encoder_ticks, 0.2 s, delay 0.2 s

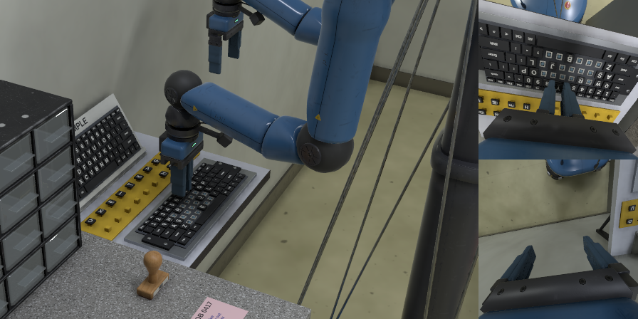R joints 6 14 97 0 -111 -6, 510 -260 146, 0 0 -100, 0 100 0, 94. L joints -13 -3 99 0 -95 13, 411 141 42, 1 0 -100, -1 100 0, 16. Torso joints 831. Base. Camera -233 1360 952, 33 -79 -52, -91 -42 5
2115,2207,3149,2048,788,1982,94,1903,2015,3170,2047,963,2200,16,831,0,0,2048

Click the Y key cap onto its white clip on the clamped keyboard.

2114,2205,3152,2048,787,1982,94,1907,1984,3189,2046,974,2196,14,831,0,0,2048
